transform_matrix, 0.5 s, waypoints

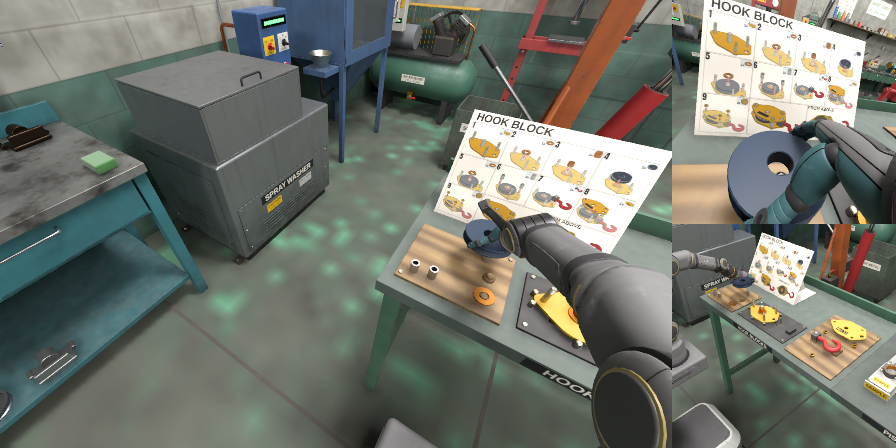R 583 142 89, 26 44 -86, 86 -51 -1, 81, tips 14 -20 98, 17 99 98, 3 98 100. Base. Camera 9 203 571, 61 38 -70, 53 -85 0
matrix: 0.442 0.859 0.257 0.583 0.736 -0.512 0.443 0.142 0.512 -0.006 -0.859 0.089; gripper: 0.081; thumb: 0.014 -0.020 0.098; index: 0.017 0.099 0.098; middle: 0.003 0.098 0.100
base: 0.000 0.000 0.000

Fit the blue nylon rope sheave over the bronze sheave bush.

matrix: 0.340 0.919 0.198 0.568 0.789 -0.394 0.471 0.012 0.511 -0.004 -0.859 0.095; thumb: 0.013 -0.003 0.104; index: 0.017 0.082 0.104; middle: 0.005 0.087 0.103
